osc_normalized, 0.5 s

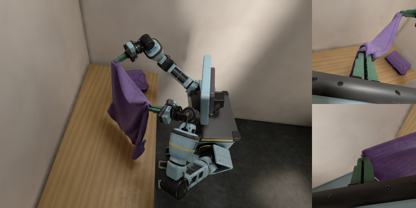R 599 -204 716, 77 51 -38, -32 -22 -92, 3. L 386 100 711, 79 -41 -46, -46 -89 0, 4. Base. Camera 465 612 1436, -11 -60 -80, -99 -2 16

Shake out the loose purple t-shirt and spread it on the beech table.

[0.041, 0.020, -0.008, 0.003, -0.005, 0.027, 1.00, -0.015, -0.026, -0.007, 0.000, 0.001, -0.017, 1.00, 0.000, 0.000, 0.000]
